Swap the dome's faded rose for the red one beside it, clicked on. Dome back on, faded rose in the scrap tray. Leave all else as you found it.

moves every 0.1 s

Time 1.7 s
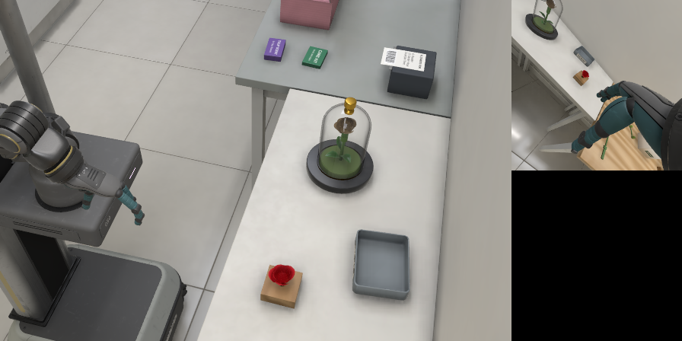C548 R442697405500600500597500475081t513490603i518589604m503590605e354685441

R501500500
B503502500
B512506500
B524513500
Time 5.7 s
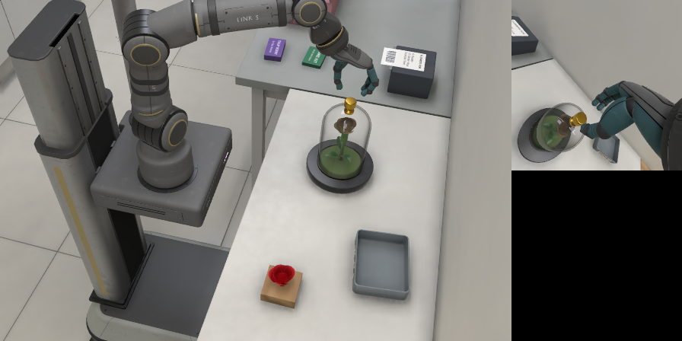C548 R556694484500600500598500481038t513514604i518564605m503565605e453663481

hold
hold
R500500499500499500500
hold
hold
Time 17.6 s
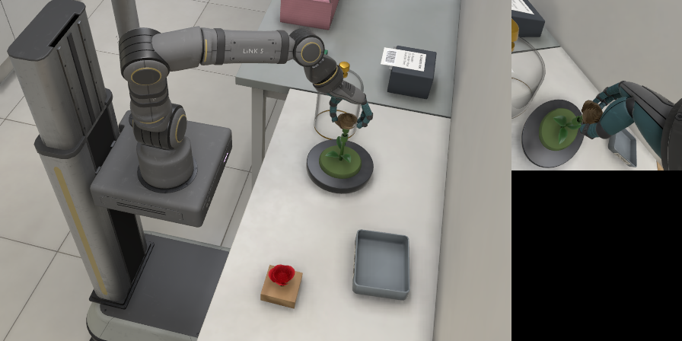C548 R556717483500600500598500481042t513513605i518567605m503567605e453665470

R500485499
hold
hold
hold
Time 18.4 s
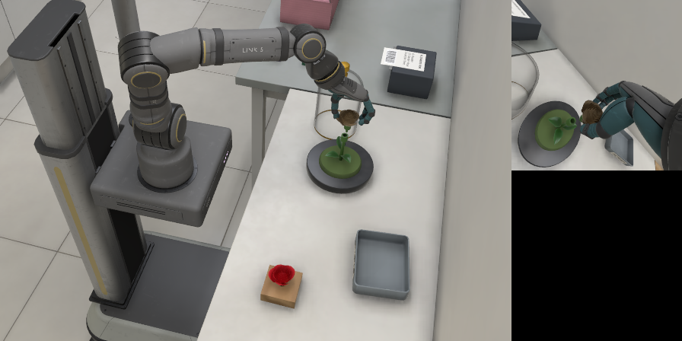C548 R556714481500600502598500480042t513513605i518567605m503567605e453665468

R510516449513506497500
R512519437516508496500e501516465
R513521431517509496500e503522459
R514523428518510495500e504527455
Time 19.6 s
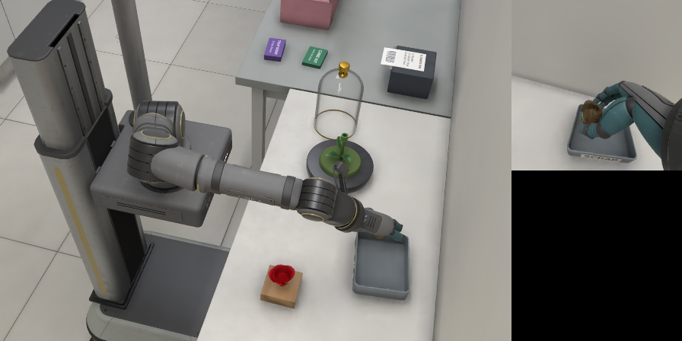C548 R568733420525583549589500454042t513513605i518567605m503567605e457694434

R507516459509506495500
R504509475
hold
R501501496501501499500
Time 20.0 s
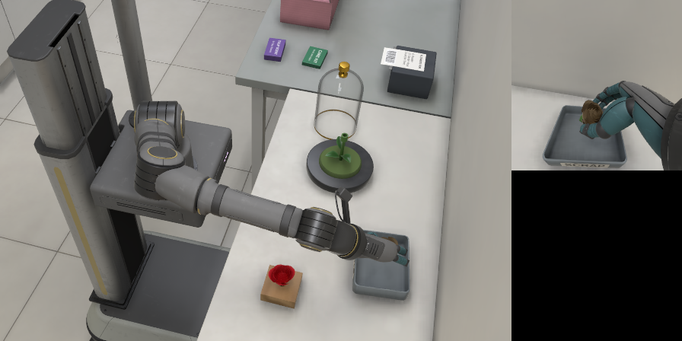C548 R569736411530579553587500451042t513513605i518567605m503567605e460702430

R500500499
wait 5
R500499501
hold
hold
hold
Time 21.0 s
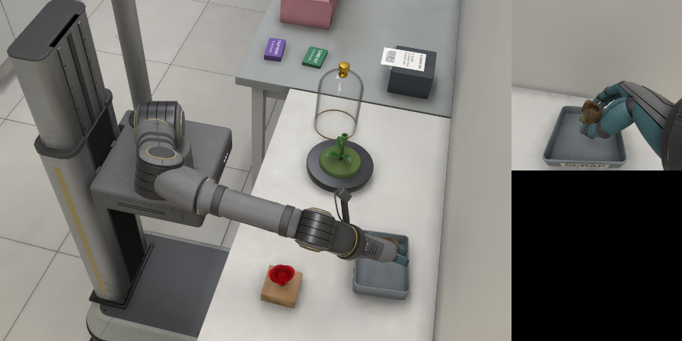C548 R569736411531579553587500450042t513513605i518567605m503567605e460702430

R501506500
R501513500
R501522500
R500526500
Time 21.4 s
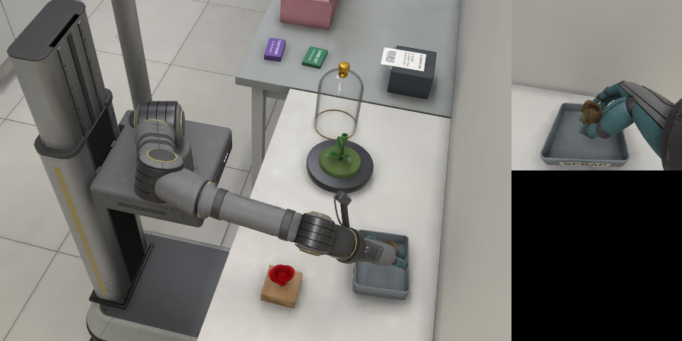C548 R569739411531579553587500450042t513513605i518567605m503567605e460703430

R500525500
R500521501t500515498i499490499m501494500
R500514501t500505500i500497500m500498500
Rt500499500i500501500m500501500
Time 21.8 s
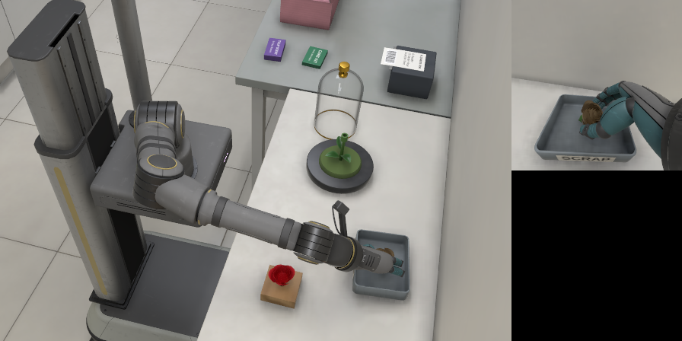C548 R569746412531579553587500450043t513512605i517568605m503568605e459706429

Rt500499500i500501500
Rt500499500i500502500m500502500
Rt500498500i500502500m500503500
Rt500494500i500505500m500506500
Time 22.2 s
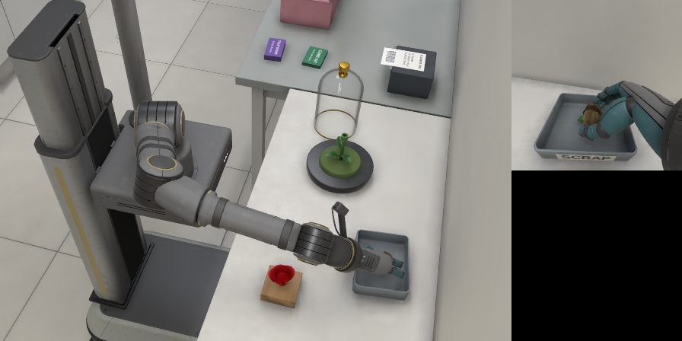C548 R569747412531579553587500450047t512510605i518570605m503570605e459706428

hold
Rm500502500
Rt500497500i500502500m500501500
R500493500
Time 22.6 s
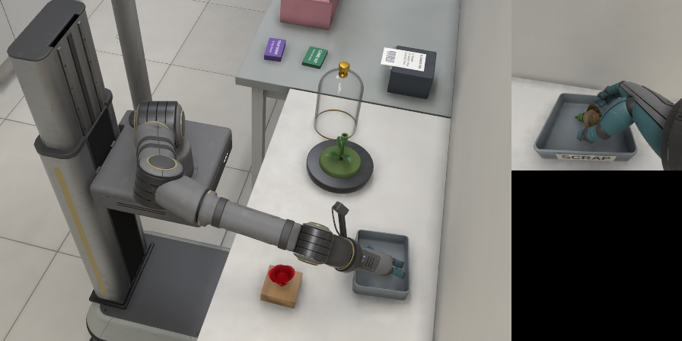C548 R569747412531579553587500450058t512504605i518575606m503574605e459706428

R500484500
R492470498497499502500
R481460496494498504500
R465462493488496507500
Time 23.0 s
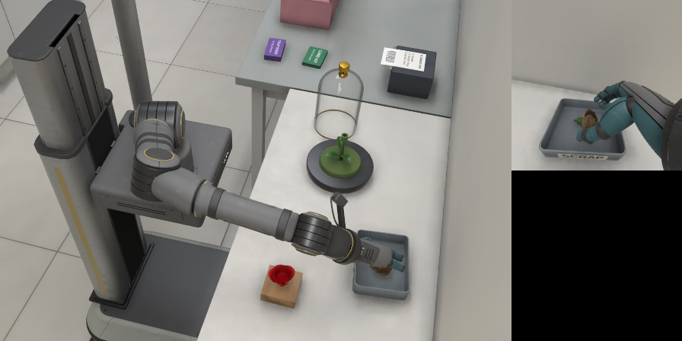C548 R566738411529581551587500451059t512503605i518575606m503575605e458702430

R451472490483495509500
R441484488480494511500
R437491488478493511500
R435494487477493511500
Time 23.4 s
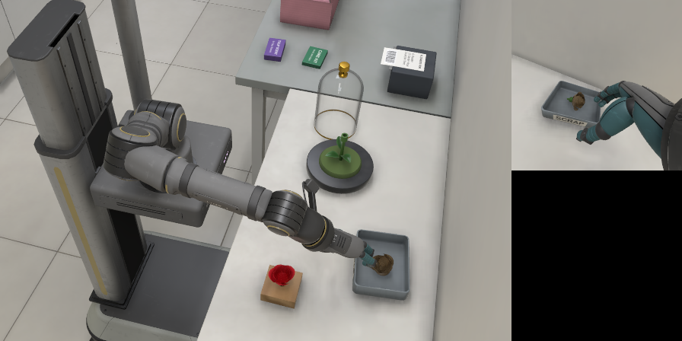C548 R548733407517593534590499456059t512503605i518575606m503575605e447692434

R435495488477493511500
R435495488477493511500e456481525
R437495488478493510500
R447496490481494508500
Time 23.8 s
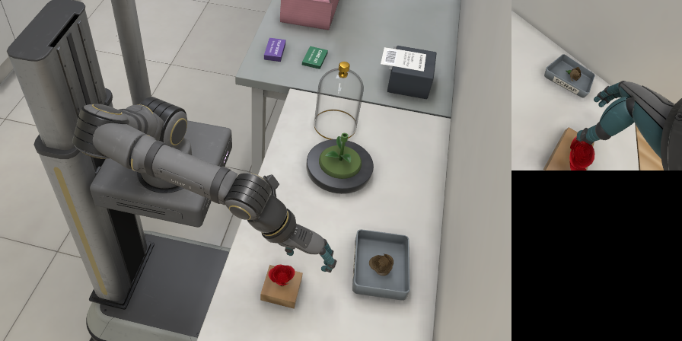C548 R530732403506599514593499462059t512503605i518575606m503575605e434686442

R459497492485496506500
R475499495490497504500
hold
hold
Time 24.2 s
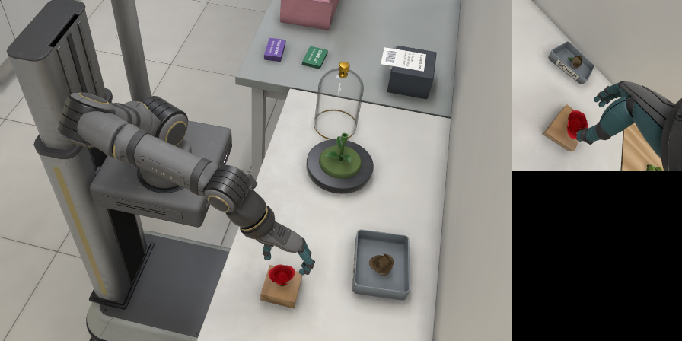C548 R519731401501600500594499466059t512503605i518575606m503575605e427684447

R499500500
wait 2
R500505500
R500512500
R500521500
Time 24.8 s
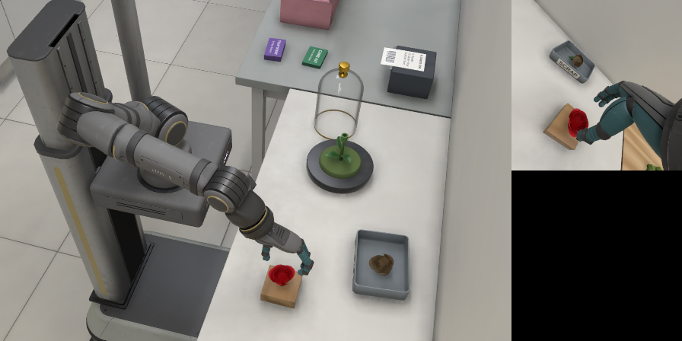C548 R519732401500600500594500466059t512503605i518575606m503575605e426684447

R500527500t500501500i500498500m500497500
R500527501t500503500i500496500
R500523501
Rt500503500
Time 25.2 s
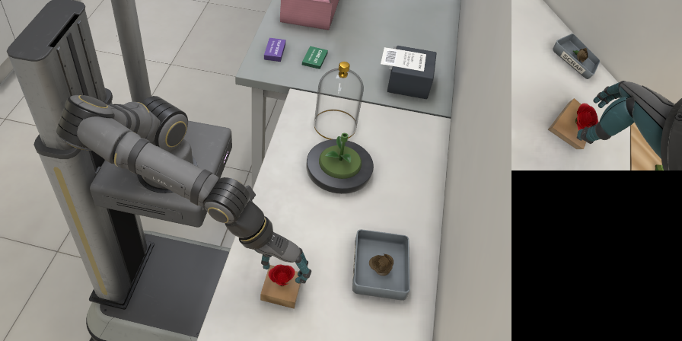C548 R518740401500600500594500466055t512505605i518572606m503572605e426685447

R500507500i500499500m500498500
Rt500506500i500496500m500497500
Rt500503500i500497500m500497500
Rt500503500i500495500m500495500
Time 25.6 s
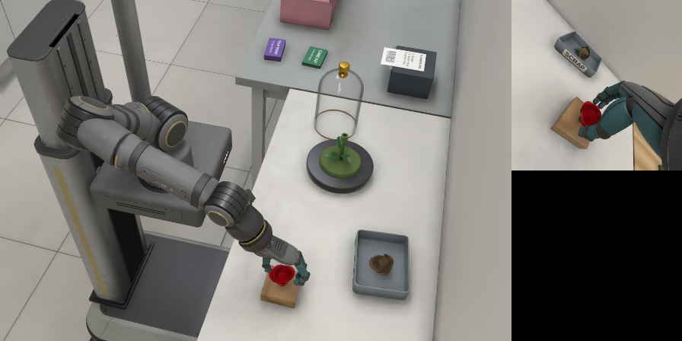C548 R518742401500600500594500466047t513510605i518569606m503570605e426685446

R501500500t500503500i500495500m500495500
Rt500499500i500495500m500495500
Rt500501500i500499500m501500500
Rt500506499i500498499m500500499
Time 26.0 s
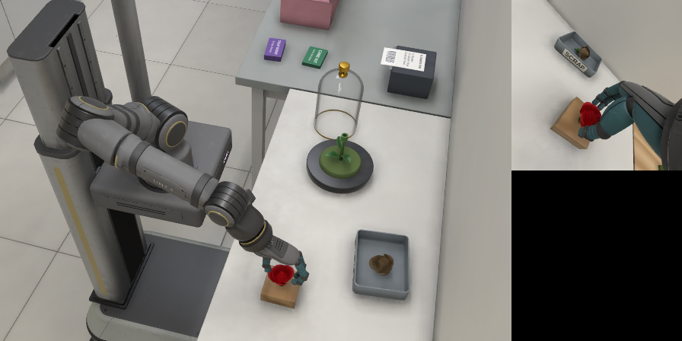C548 R518742401500600500594500466045t513508605i518566606m503566605e426685446

Rt501512499i500496499m500499499
Ri500494499m500497499
Rt501511498i500492499m500495499
Ri500491499m500494499
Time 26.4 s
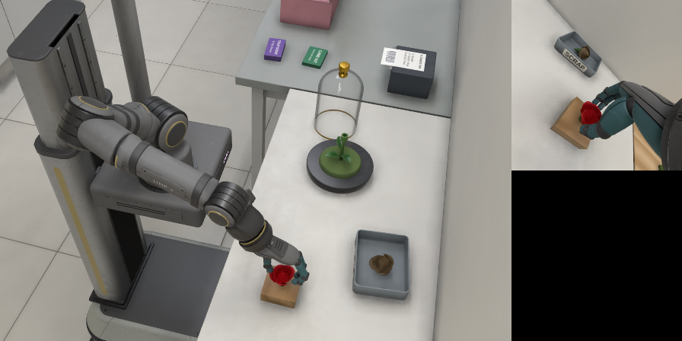C548 R518742401500600500594500466040t513512604i518565605m503566605e426685446

Rt500510499
hold
hold
hold
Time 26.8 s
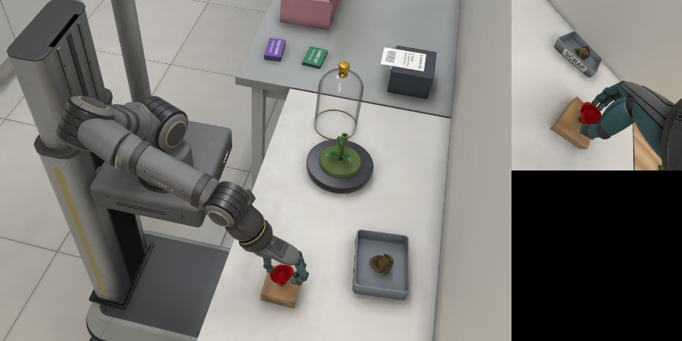C548 R518742401500600500594500466038t513513604i518563605m503564605e426685446

R500493500
R501486501
R503472505
R507463513
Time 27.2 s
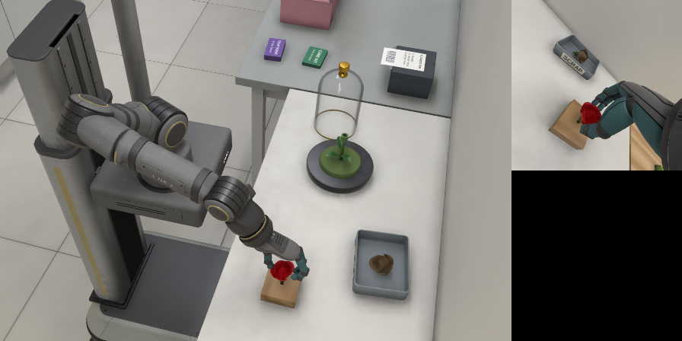C548 R519739401500600500594500466038t512513605i518563605m503564605e426684447

R514463530500499500500t501512498i499492499m500496500
R521469548500497500500
R527477562500496500500e508481519
R531482569500496501500e511481519
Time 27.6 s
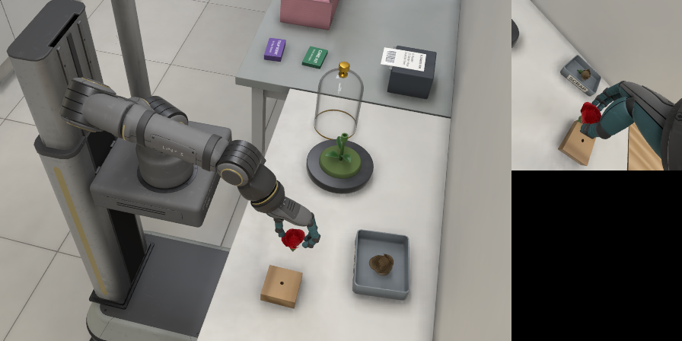C548 R525728415500600499595499469036t513514604i517563605m503563605e428679452

R531485571501496501500
R532486571501496500500
R532486571501496500500
R532486571500496500500
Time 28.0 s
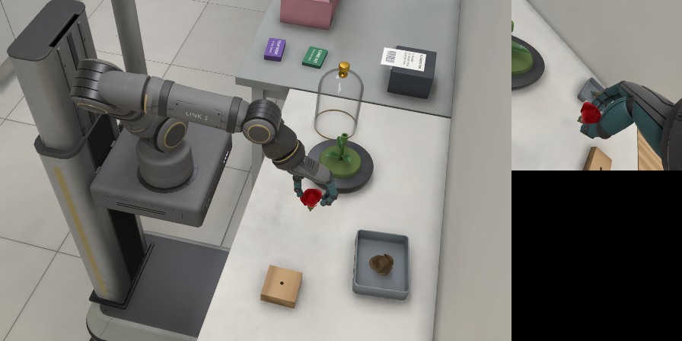C548 R535723437500600500596500473036t513514604i517563605m503563605e432673458

R531486571500496500500
R531486571500496500500e524485519
R531486571501496500500
R532485571501496500500
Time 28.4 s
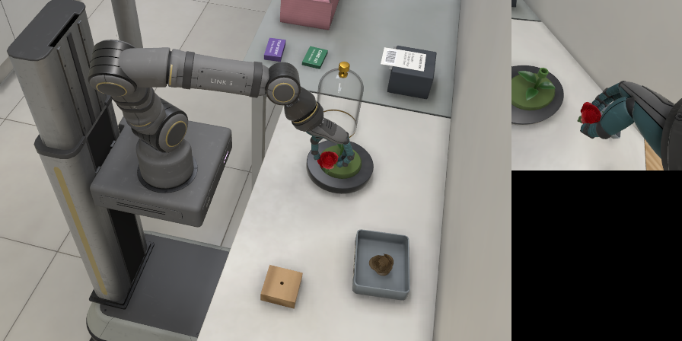C548 R545719459499600499597500477036t513514604i517563605m503563605e440668465

R531486570501496500500
R530486568500496499500
R525489556
R519491542500497499500
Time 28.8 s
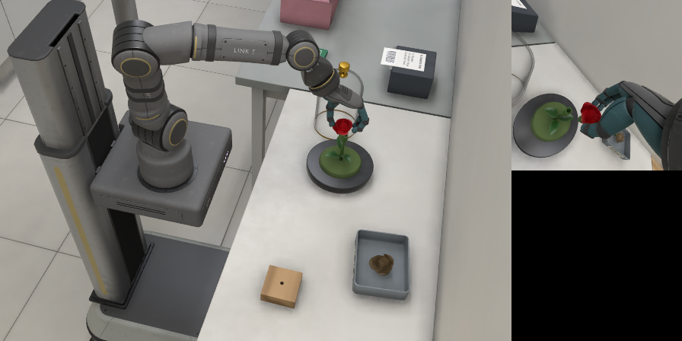C548 R553715477500600499598500480036t513514604i517563605m503563605e449664474

R511495525
R505497512501499500500
hold
hold
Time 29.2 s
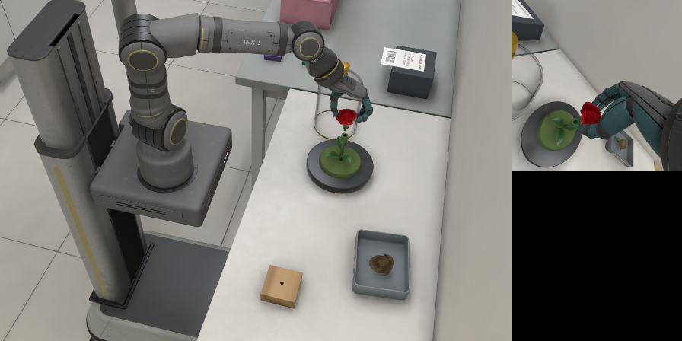C548 R556714484500600500598500481038t513513604i517563605m503564605e452663478

hold
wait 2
R501500498
hold
hold
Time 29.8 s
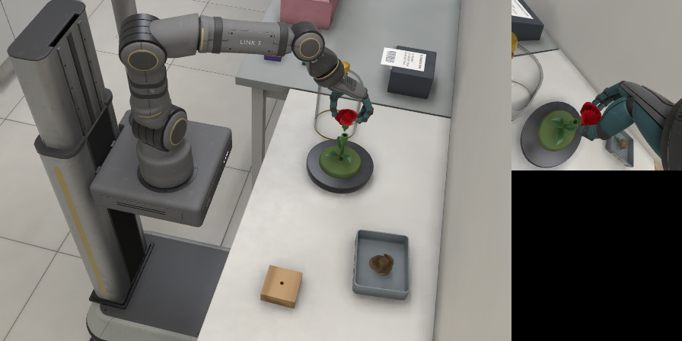C548 R556714483500600500598500481041t513511604i518564606m503565606e452663478

hold
R500500499
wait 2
R500505499
R500509499
R500513499e501501498
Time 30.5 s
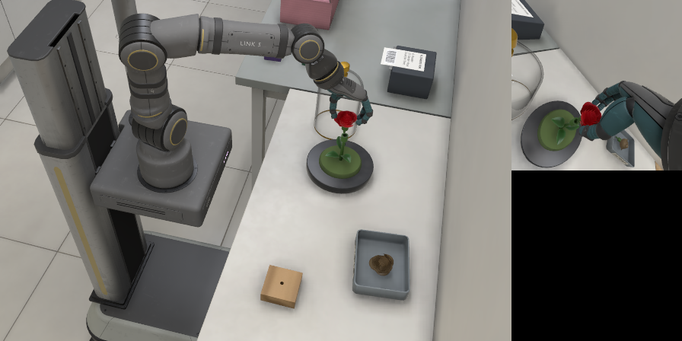C548 R556715483500600500598500481042t513510604i518564606m503565606e452663478

R500514499
hold
R501506499
hold
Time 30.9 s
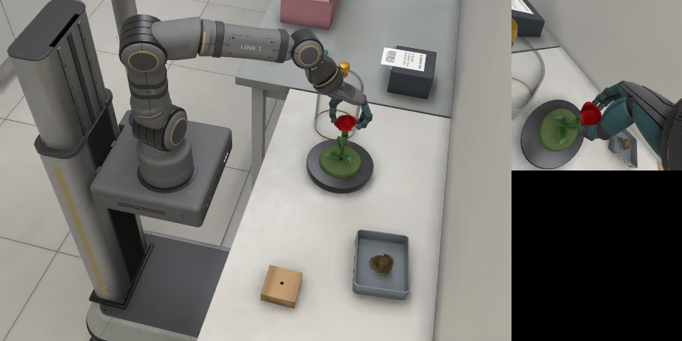C548 R556718483500600500598500481042t513510604i518565606m503565606e452663477

hold
hold
hold
R500502500t501517498i500489498m501493498
R500504500t502525495i500484497m501490497
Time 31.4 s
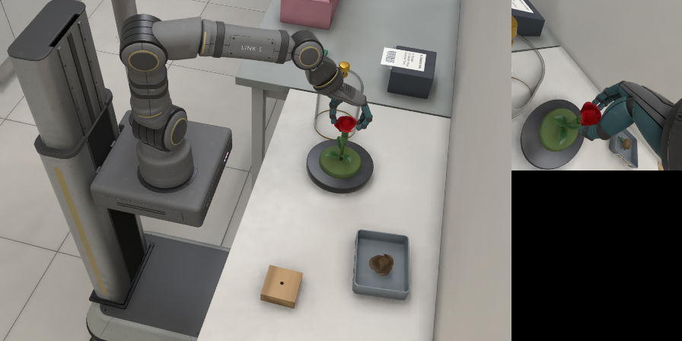C548 R556719483500600500598500481042t513510604i518565606m503565606e452663478

R500507500t502528494i500482496m501489497
R500508499
R499509499
R499509499i498483496
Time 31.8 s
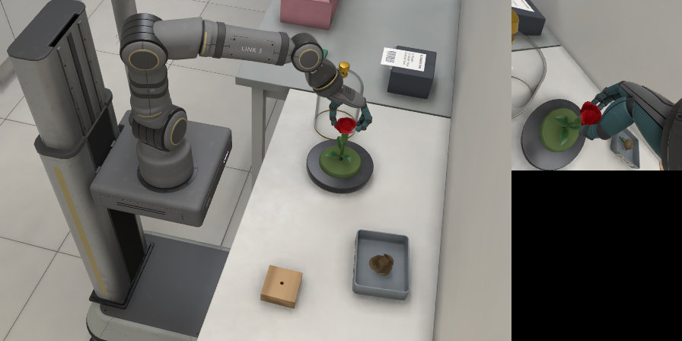C548 R556720483501600500598499481041t513511604i519564605m504565605e452663478

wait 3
R499505498
R499502498
R499499498
R499497498
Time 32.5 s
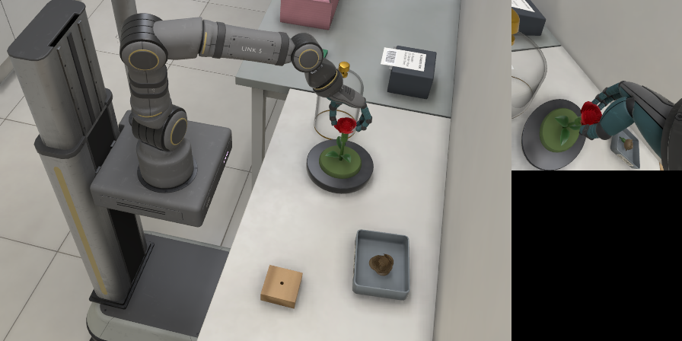C548 R556720483501600500598499482041t513511604i518564605m504565605e452663478

R499497498
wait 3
Rt501514498i499491499m500494499
R500499499t499500500i500499500m500499500
R500500499t500499500i500501500m500501500
R500500499t500499500i500501500m500501500
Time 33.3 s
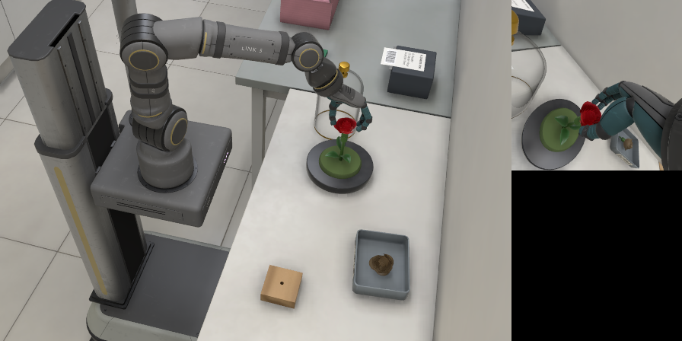C548 R556720483500600500598500481044t513510605i519566606m503566606e452663478

R500494499t500498500i500502500m500502500
R500485500t500498500i500502500m500503500
R500469505t500495500i499507500m500506500
R500457513t500497500i499505500
